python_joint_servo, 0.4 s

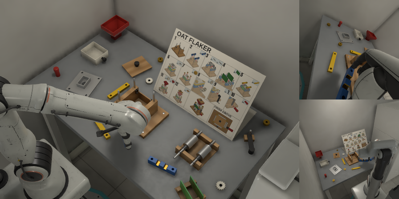R joints 42 -10 128 13 87 -142, 380 -114 941, 1 0 -100, 52 85 1, 75, tips 21 2 177, 21 133 178, 9 64 90, -14 60 80, -31 60 72. Torso joints 418. Base. Camera -110 -724 2101, 45 43 -78, 67 -74 -2
arm.servo_j([0.734, -0.171, 2.242, 0.235, 1.517, -2.470])
arm.gripper.move(0.075)
arm.move_thumb(0.021, 0.002, 0.177)
arm.move_index(0.021, 0.133, 0.178)
arm.move_middle(0.009, 0.064, 0.090)
arm.move_ring(-0.014, 0.060, 0.080)
arm.move_little(-0.031, 0.060, 0.072)
torso.move(0.418)
base.move(0.000, 0.000, 0.000)

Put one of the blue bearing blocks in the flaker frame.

arm.servo_j([0.653, -0.335, 2.278, 0.334, 1.372, -2.051])
arm.gripper.move(0.059)
arm.move_thumb(0.022, 0.037, 0.175)
arm.move_index(0.023, 0.098, 0.178)
arm.move_ring(-0.014, 0.061, 0.079)
